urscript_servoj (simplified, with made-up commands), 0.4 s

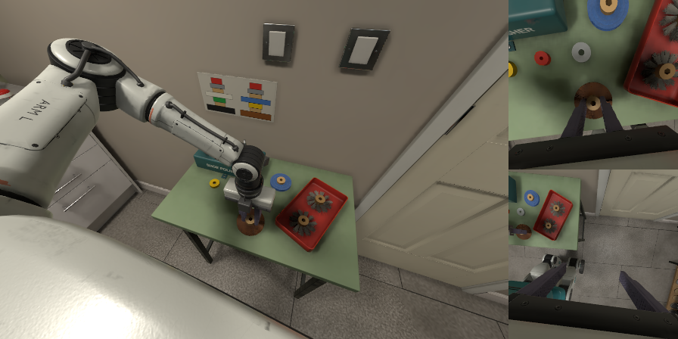R joints 143 67 -105 115 -56 112 -128, 320 -312 373, 0 0 -100, 0 -100 0, 128. L joints 101 31 -126 115 86 -59 86, 375 138 28, 0 0 -100, 7 -100 0, 32. Torso joints 339. Base. Head 22 48. Camera 143 30 546, 62 25 -74, 38 -93 0
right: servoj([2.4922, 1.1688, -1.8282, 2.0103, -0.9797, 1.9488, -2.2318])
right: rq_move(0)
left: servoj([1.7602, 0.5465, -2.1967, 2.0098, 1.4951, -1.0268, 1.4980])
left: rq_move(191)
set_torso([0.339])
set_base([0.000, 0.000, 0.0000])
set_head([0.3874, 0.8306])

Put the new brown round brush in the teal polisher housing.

left: servoj([1.8252, 0.5848, -2.1550, 2.0232, 1.5772, -1.0842, 1.3818])
left: rq_move(210)
set_base([0.000, 0.000, 0.0001])
